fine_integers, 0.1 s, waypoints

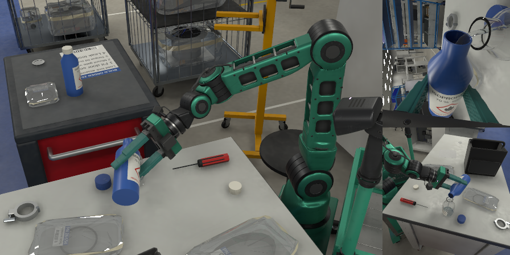R 698 332 1143, 42 81 -41, -33 -29 -90, 64. Camera 170 1099 1951, 32 -74 -59, -92 -39 0
69845,33206,114349,-19020,6312,-2038,6370

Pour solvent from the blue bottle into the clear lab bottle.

69881,33212,114398,-18996,6312,-2032,5400
